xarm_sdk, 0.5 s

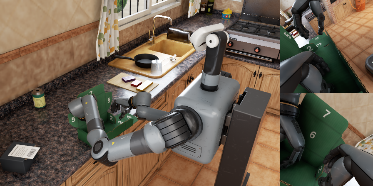R 535 -117 996, 32 -2 -95, 92 -23 31, 36, tips 16 21 124, 26 73 125, 6 73 125, -15 73 121. L 574 15 922, -11 12 -99, 4 99 11, 31, tips 17 -23 124, 26 -70 125, 6 -70 124, -15 -70 121. Base. Camera -200 928 1866, 43 -75 -50, -85 -52 4
right.set_servo_cartesian([535.3, -117.1, 996.1, 161.7, -3.1, 77.0])
right.set_gripper_position(316)
right.move_thumb(16.4, 20.9, 123.9)
right.move_index(25.9, 73.1, 125.0)
right.move_middle(5.6, 73.1, 124.7)
right.move_ring(-14.9, 73.1, 121.3)
left.set_servo_cartesian([574.0, 15.3, 921.5, 173.4, -6.8, 178.2])
left.set_gripper_position(271)
left.move_thumb(16.9, -23.0, 123.6)
left.move_index(25.7, -70.4, 124.9)
left.move_middle(5.6, -69.7, 124.0)
left.move_ring(-14.7, -70.4, 121.2)
base.move(0.0, 0.0, 0.0)

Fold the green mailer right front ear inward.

right.set_servo_cartesian([468.2, -155.9, 988.4, 168.1, -0.1, 80.5])
right.set_gripper_position(415)
right.move_thumb(16.3, 16.4, 123.9)
right.move_index(26.3, 76.9, 123.9)
right.move_middle(5.6, 77.8, 124.6)
right.move_ring(-15.3, 77.9, 121.2)
left.set_servo_cartesian([573.3, 16.5, 907.5, 172.2, -8.2, 178.4])
left.set_gripper_position(373)
left.move_thumb(17.1, -23.1, 123.6)
left.move_index(25.8, -70.3, 125.0)
left.move_middle(5.6, -92.2, 129.7)
left.move_ring(-14.7, -72.4, 121.0)
